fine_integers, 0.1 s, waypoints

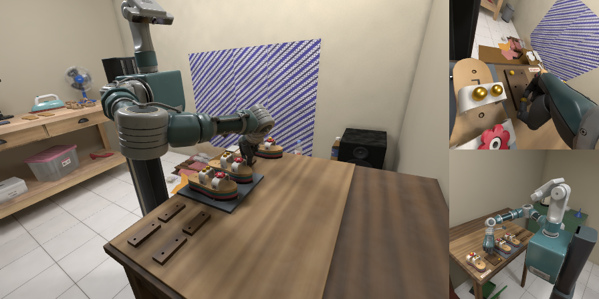R 423 14 27, -2 5 -100, -61 79 5, 2, tips 18 33 106, 19 57 108, 7 44 68, -10 41 60, -21 40 54. Base. Camera 698 -644 390, -44 81 -39, 89 45 -9
42318,1425,2652,10154,-29677,-840,212,1769,3344,10620,1870,5730,10789,673,4382,6770,-986,4079,6022,-2145,4045,5429,0,0,0

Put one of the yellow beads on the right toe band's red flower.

42316,805,4989,10149,-29677,-837,43,1829,3554,10561,1912,5441,10685,665,4374,6888,-996,4106,5999,-2105,3995,5476,5,-12,-9
